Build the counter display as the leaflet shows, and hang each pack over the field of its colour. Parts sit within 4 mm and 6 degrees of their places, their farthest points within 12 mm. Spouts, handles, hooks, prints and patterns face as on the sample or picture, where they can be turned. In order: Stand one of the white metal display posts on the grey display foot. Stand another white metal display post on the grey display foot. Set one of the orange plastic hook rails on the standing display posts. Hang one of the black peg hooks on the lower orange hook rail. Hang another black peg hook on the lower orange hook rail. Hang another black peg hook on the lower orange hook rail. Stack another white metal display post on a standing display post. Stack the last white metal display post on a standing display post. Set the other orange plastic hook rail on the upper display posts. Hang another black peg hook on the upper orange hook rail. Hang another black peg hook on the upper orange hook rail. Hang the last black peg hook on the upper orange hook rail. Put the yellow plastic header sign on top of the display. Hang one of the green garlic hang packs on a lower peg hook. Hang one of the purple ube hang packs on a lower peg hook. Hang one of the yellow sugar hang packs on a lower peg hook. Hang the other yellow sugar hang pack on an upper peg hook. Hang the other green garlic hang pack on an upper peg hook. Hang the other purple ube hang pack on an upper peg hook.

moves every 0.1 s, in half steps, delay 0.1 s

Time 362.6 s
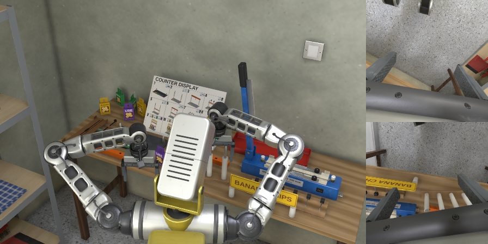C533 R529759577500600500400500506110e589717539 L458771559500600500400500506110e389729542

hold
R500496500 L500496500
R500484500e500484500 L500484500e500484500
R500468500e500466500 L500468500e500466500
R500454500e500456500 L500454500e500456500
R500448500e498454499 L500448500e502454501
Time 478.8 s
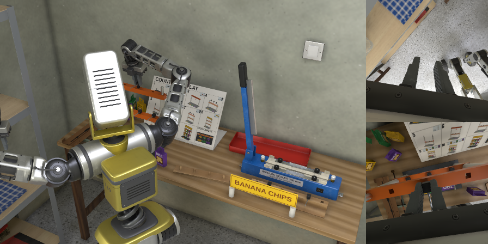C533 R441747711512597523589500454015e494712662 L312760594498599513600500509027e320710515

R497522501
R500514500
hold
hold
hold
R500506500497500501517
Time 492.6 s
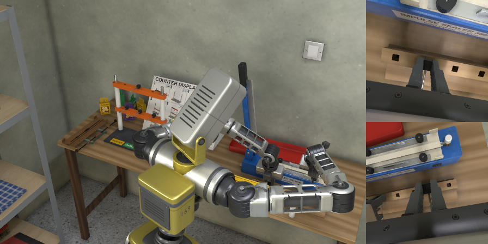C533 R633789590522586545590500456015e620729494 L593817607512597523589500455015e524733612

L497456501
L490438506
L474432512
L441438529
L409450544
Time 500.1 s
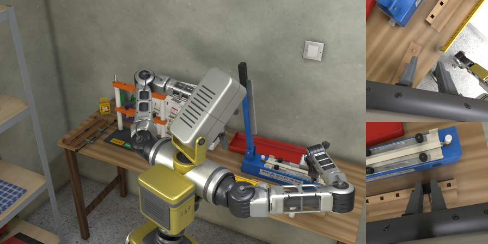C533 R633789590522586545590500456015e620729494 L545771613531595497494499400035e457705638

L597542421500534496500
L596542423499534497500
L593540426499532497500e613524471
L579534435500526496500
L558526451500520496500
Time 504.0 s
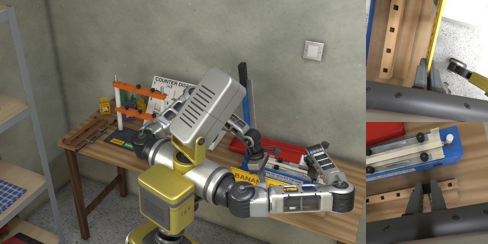C533 R632789590521587545590500457015e619729494 L581795584531594485457500410004e506718626

R497498501 L497498501 B469499531
B462499538
R499498502 B455498545
B449498551
B444497556
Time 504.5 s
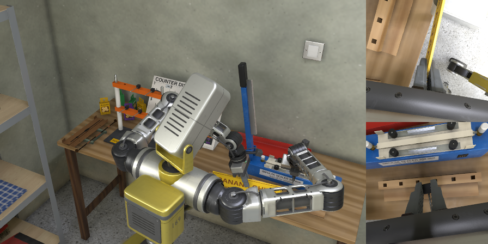C533 R608789593515587548596500471015e608729496 L558795579533594490471500404004e473718607

R498500499 B440497560
L500498500500498500500 B436496563
B434496566
B432496568
B431495569
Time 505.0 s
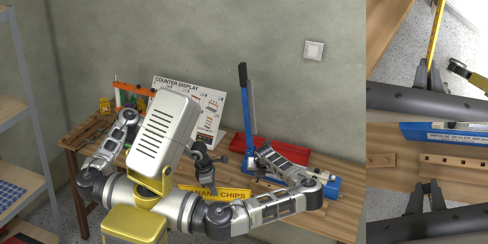C533 R572789590504587550600500492015e595729496 L527794566534594498493500400004e441718578

L498500499 B431495569
B433496567
B435496565
R499500502 B438496562
B442497559
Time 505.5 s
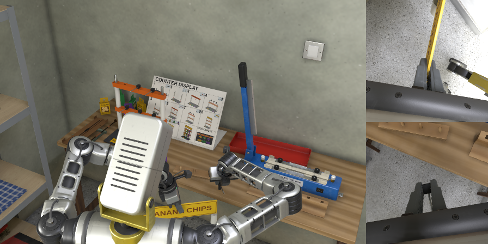C533 R527789574490587549598500521015e575729490 L491795538534594508522500402004e403718521

B446497554
L502500501 B452498548
R503500499 B458498542
B465499535
B472499528
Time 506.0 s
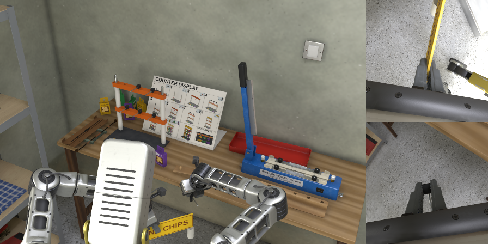C533 R503789558481586547592500538015e566729485 L474794516532594513539500408004e392718489

R502500501 B479500521
B487500513
R502502501 L502500501500502500500
R502502501 B504500502
B511500504
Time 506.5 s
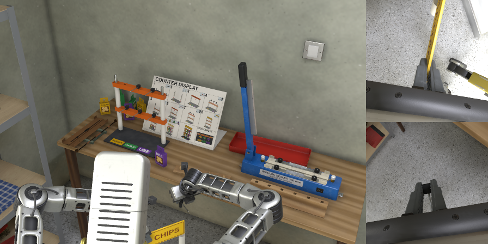C533 R495789551478586545590500544015e562729482 L468794507531594515545500410004e388718475

B518500507
B525501510
B532501514
B538500517
B544500519
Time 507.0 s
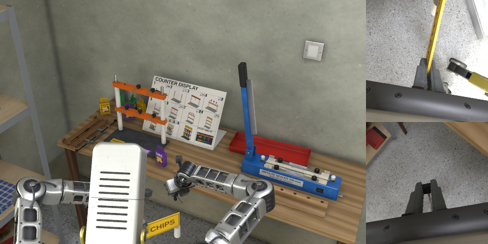C533 R486789565476586544588500548015e555729502 L462794520530594517548500412004e382718486

B549501520
B554502522
R497500501 B559502525
B563501526
B565501527
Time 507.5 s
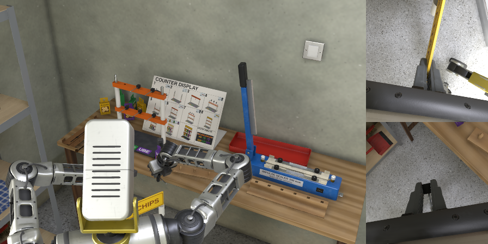C533 R468789592473586542584500554015e543729531 L447794546529594519555500416004e371718504

B567502528
B569502529
B570502529
B570502529
B569502529
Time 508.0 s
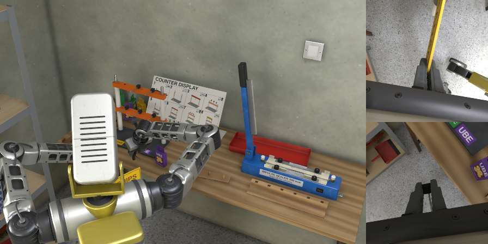C533 R438789629468587539577500563015e519729576 L422795580527594522563500423004e351718530

L498498499 B567502528
B564502527
B561501526
B558501525
B554501523
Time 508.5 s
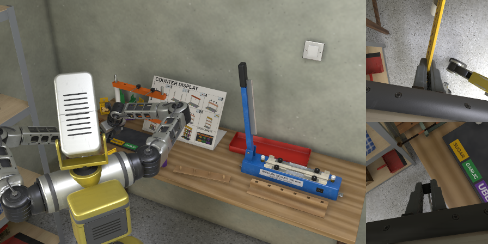C533 R404789661464587535570500571015e491729617 L394794610524594524571500430004e329718553

B549501520
B543501517
R503498499 L503500499 B537501515
B530500513
B523500510
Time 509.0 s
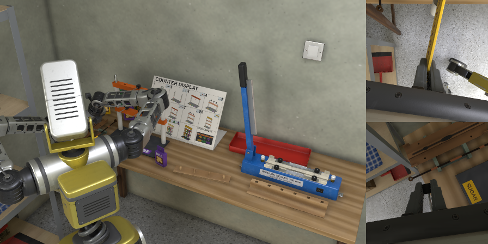C533 R377789682462587532564500577015e466729647 L371795631522594526577500436004e310718569

B516500507
B509500504
hold
hold
R516484508500512500500
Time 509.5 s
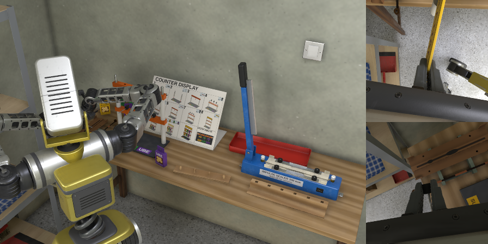C533 R371789687461587532563500578015e462729652 L365795636522594527578500437004e307718572

R530466520500526500500
R548446533500540500500
R564432541500550500500
R573422545500558500500
R577418547500562500500
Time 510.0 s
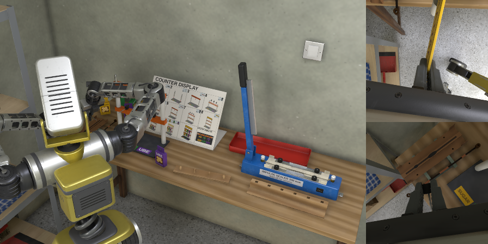C533 R382778693471586541582500557015e467726650 L366795635522594527578500437004e307718572

R579418548499564497500e506470492
R578418545499562497500e499466493
R578418545500562500500e495464493
R579420544500562500500e487466496
R576422540501560498500
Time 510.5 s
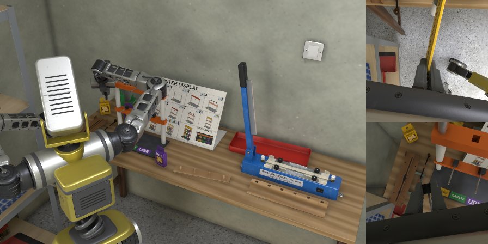C533 R403755706499587550600501500015e468717647 L366795635522594527578500437004e307718572

R567428536501554498500
R551444528501542498500
R535462520500528500500
R517480511500514500500
R505494503
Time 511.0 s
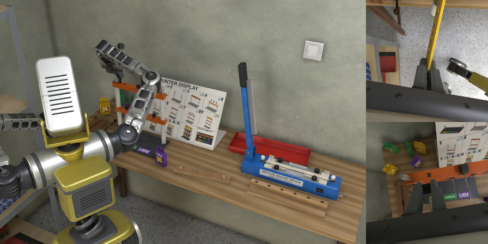C533 R420738715521587545590500457015e462711647 L366795635522594527578500437004e307718572

hold
hold
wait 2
R499500502
R499502502
R497502501
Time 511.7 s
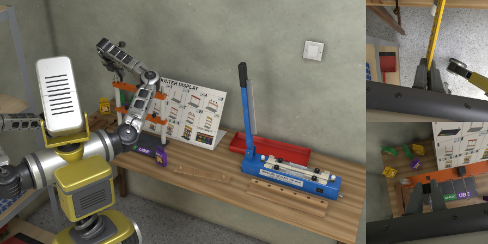C533 R420737715522587545589500455015e462710647 L366795635522594527578500437004e307718572

hold
hold
hold
R510508516500502500500
R516518530
R515526528
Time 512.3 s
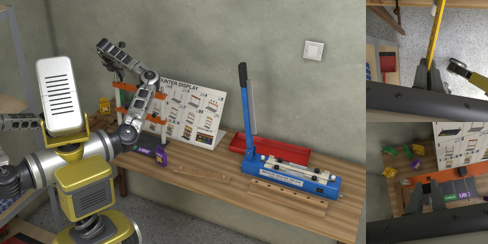C533 R422738718523587544589500454015e461711648 L366795635522594527578500437004e307718572

R508524515503500499500
R504522504
R502522501
R500524500
R500524500
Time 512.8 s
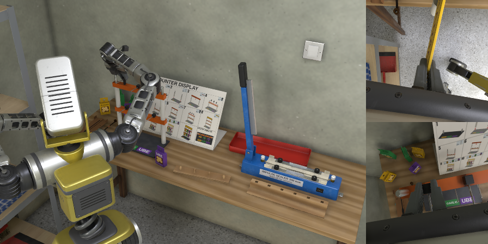C533 R423745721523586545589500454015e462714648 L366795635522594527578500437004e307718572

R500524500
R500524500
R500516500
hold
hold
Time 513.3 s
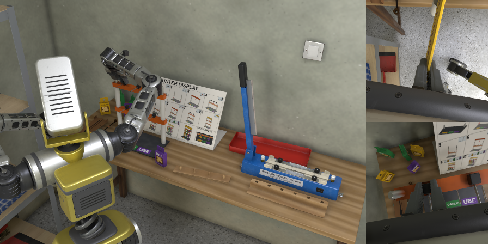C533 R423750721523586545589500454015e463716649 L366795635522594527578500437004e307718572

R500504500497500501517
hold
R499500502500500500500
hold
R497490496 L503488495
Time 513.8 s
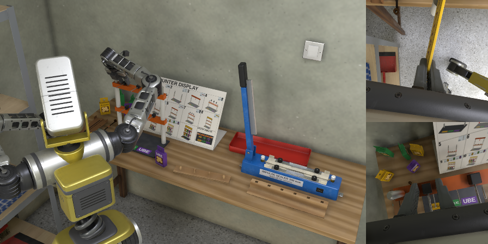C533 R423750721523587545589500454032e463716649 L366795635522594527578500437004e307718572

R495474488 L509468487
R491460473500500500504 L516442477
R488458456 L525416468
R486468433500500500516 L531404460500502500500
R490486408500498500500 L530402457
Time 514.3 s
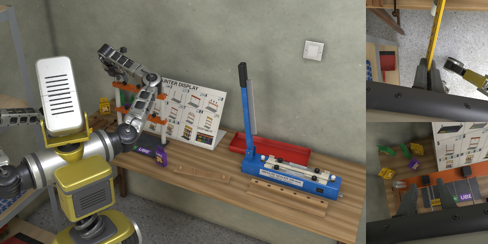C533 R421743715523586545589500454036e464713648 L369783631522594527578500437004e306711569

R491496393500498500514e542498483 L525414463
R491500388e535496484 L520436474
R491502393498498499511e526490484 L512462486
R490502399e521476481 L504484496
R493502416498500499505e514470480
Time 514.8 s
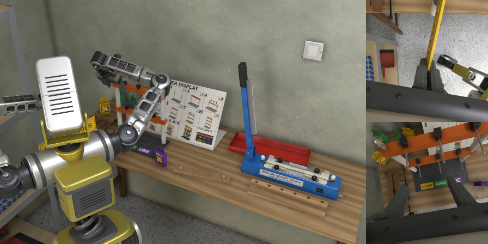C533 R418741684522586546590500456074e474710642 L375762622522594527577500437004e307700563

R495502437e508472484
R496502462497500501500e505482489
R498500486
hold
hold
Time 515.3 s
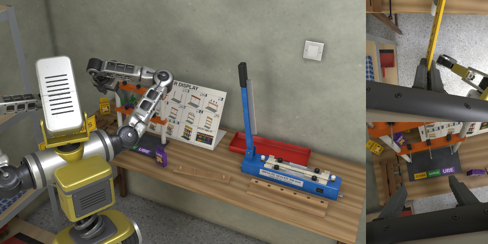C533 R417741673522586545590500457079e476706640 L375762622522594527577500437004e307700563

L500500500
hold
L499500502
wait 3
B501500499
B503500493
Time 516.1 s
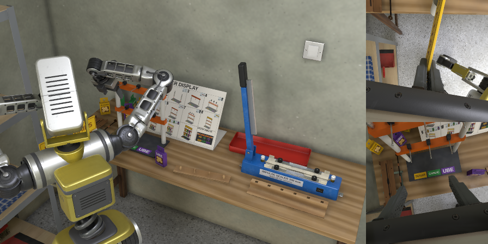C533 R417741673522587545590500456079e476706640 L375762622522594527577500437004e307700563

B506500485
B509500478
B512500471
R502500501 B514499463
L502500501 B516499456
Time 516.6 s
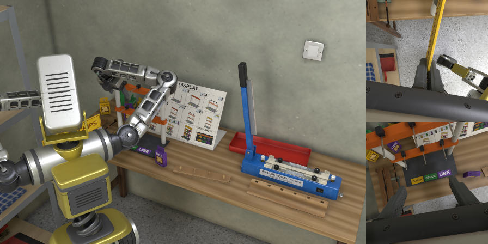C533 R427741675526587543585500448079e482706637 L380762629524594525571500430004e307700577

B519499451
R501500498 B522499445
B523499439
B525499434
L501498498500502500500 B527498430
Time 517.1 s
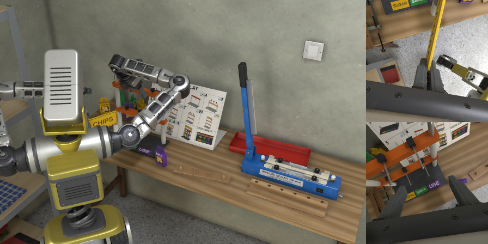C533 R451741677535587536572500430079e496706628 L396762643529594519554500416004e313700608

L500500500 B528498427
R502502501 B529498424
B530498421
B531498420
B531498419
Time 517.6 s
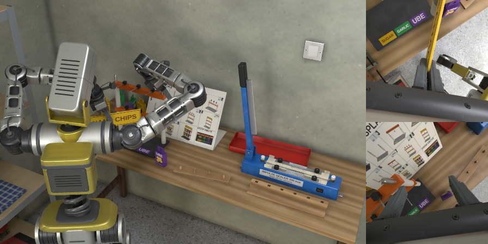C533 R480741673543587526551500414079e509707615 L417762654533594510528500404004e325700639

B531497419
B531497419
B530498420
B529498422
B529498426
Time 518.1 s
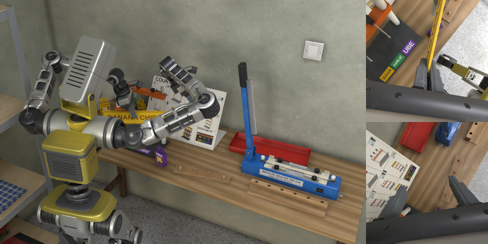C533 R510741658549587511522500402079e520707594 L445762660534594499497500400004e353700674

B528498429
B526498433
B524499437
B522499442
B520499448
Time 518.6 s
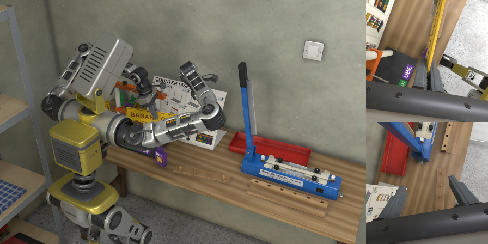C533 R533741637550587497493500400079e524707571 L470762657533594489469500405004e390700699

R499500502 B517499454
L500498500 B515499460
B512500467
B510500475
B507500483
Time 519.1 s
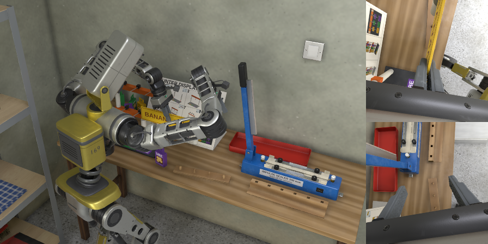C533 R541741625549587490480500402079e523706561 L482762654531594485457500410004e407700705

R499500502 L499500502500498500500 B504500490
hold
L497498501
R500498500
hold
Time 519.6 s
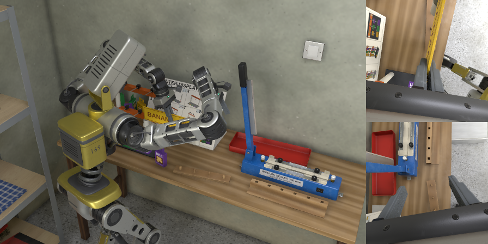C533 R542741623549587489477500403079e523706559 L484762653531594485455500411004e412700707

hold
L488484510
L474468521
L458448530
L447434539
L439426546
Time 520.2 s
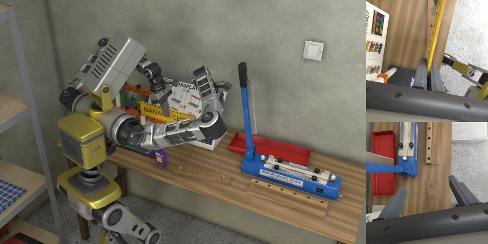C533 R542741623549587489477500403079e523706559 L479756657531594485455500411004e405698710

L437424551
L435424555
L435426559
L435432564e421500510
L435436568e425504507
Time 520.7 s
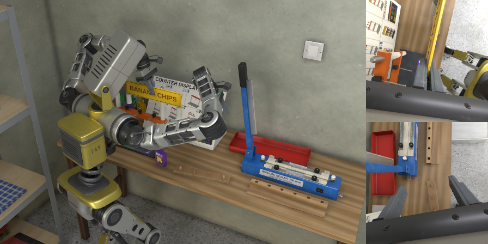C533 R542741623549587489477500403079e523706559 L461735672531594485455500411004e383697716

L436440571e430510506
L437442573e438514503
L439446573500502500500e448514501
L445452566e458510499
L456464552
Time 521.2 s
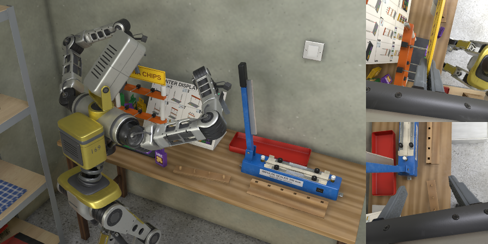C533 R542741623549587489477500403079e523706559 L444719691531594484455500411004e364700717

L471476535
L487488518
hold
hold
hold
